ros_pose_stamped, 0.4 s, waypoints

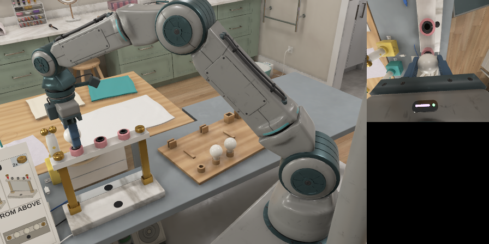R 600 257 275, 0 0 -100, -98 20 0, 44. Camera -158 560 759, 62 -59 -51, -71 -70 -5
pose: {position: {x: 0.5995, y: 0.2574, z: 0.2751}, orientation: {x: -0.633, y: 0.774, z: 0.000, w: 0.000}}
gripper: {position: 0.0443}

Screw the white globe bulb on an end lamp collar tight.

pose: {position: {x: 0.5991, y: 0.2549, z: 0.2717}, orientation: {x: -0.875, y: 0.483, z: 0.000, w: -0.003}}
gripper: {position: 0.0584}
